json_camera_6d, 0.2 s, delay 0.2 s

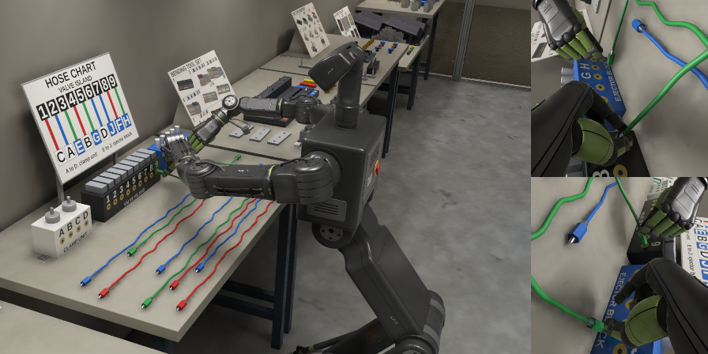R -261 -90 2285, -58 65 50, -36 35 -87, 11, tips 15 28 125, 15 65 125, 6 43 74, -10 41 66, -22 39 59. L -336 -15 2114, -55 63 56, -36 42 -83, 0, tips 16 -36 124, 17 -53 126, 6 -43 67, -10 -41 59, -21 -39 54. Base. Camera 1804, 5 -90 -43
{"right": {"position": [-0.261, -0.090, 2.285], "rotation": [0.734, 0.678, -0.029, -0.358, 0.351, -0.865], "gripper": 0.011, "thumb": [0.015, 0.028, 0.125], "index": [0.015, 0.065, 0.125], "middle": [0.006, 0.043, 0.074], "ring": [-0.010, 0.041, 0.066], "little": [-0.022, 0.039, 0.059]}, "left": {"position": [-0.336, -0.015, 2.114], "rotation": [0.755, 0.656, 0.003, -0.364, 0.423, -0.830], "gripper": 0.000, "thumb": [0.016, -0.036, 0.124], "index": [0.017, -0.053, 0.126], "middle": [0.006, -0.043, 0.067], "ring": [-0.010, -0.041, 0.059], "little": [-0.021, -0.039, 0.054]}, "base": [0.000, 0.000, 0.000]}

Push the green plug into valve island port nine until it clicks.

{"right": {"position": [-0.262, -0.089, 2.285], "rotation": [0.735, 0.678, -0.029, -0.358, 0.351, -0.865], "gripper": 0.011, "thumb": [0.016, 0.028, 0.125], "index": [0.015, 0.065, 0.125], "middle": [0.006, 0.043, 0.073], "ring": [-0.010, 0.041, 0.065], "little": [-0.021, 0.039, 0.058]}, "left": {"position": [-0.351, -0.018, 2.113], "rotation": [0.751, 0.660, 0.011, -0.360, 0.424, -0.831], "gripper": 0.000, "thumb": [0.018, -0.065, 0.111], "index": [0.023, -0.023, 0.110], "middle": [0.006, -0.044, 0.064], "ring": [-0.010, -0.042, 0.056], "little": [-0.021, -0.040, 0.052]}, "base": [0.000, 0.000, 0.000]}
